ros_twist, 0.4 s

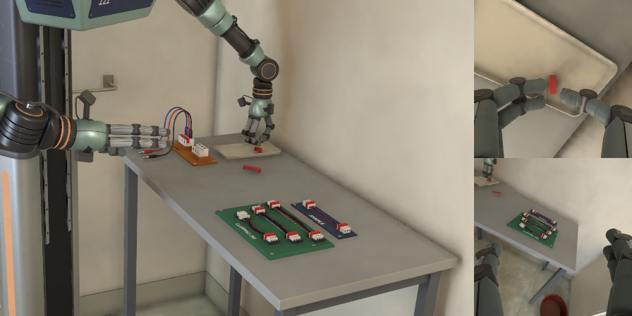R 246 -133 280, 47 83 -29, 83 -32 45, 126, tips 0 -75 146, 12 74 147, -12 74 147. L 156 691 30, 0 0 -100, 24 97 0, 14, tips 0 16 129, 12 -15 131, -12 -15 131. Base. Camera 930 -1233 736, -38 86 -34, 90 42 6

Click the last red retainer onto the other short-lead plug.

right_twist: {linear: {x: 0.000, y: 0.000, z: 0.000}, angular: {x: 0.00, y: 0.00, z: 0.00}}
right_gripper: {position: 0.126}
right_thumb: {thumb_x: 0.000, thumb_y: 0.000, thumb_z: 0.000}
right_index: {index_x: 0.000, index_y: 0.000, index_z: 0.000}
right_middle: {middle_x: 0.000, middle_y: 0.000, middle_z: 0.000}
left_twist: {linear: {x: 0.000, y: -0.003, z: -0.035}, angular: {x: 0.00, y: 0.00, z: -0.01}}
left_gripper: {position: 0.014}
left_thumb: {thumb_x: 0.000, thumb_y: 0.000, thumb_z: 0.000}
left_index: {index_x: 0.000, index_y: 0.000, index_z: 0.000}
left_middle: {middle_x: 0.000, middle_y: 0.000, middle_z: 0.000}
cmd_vel: {linear: {x: 0.000, y: 0.000}, angular: {z: 0.000}}
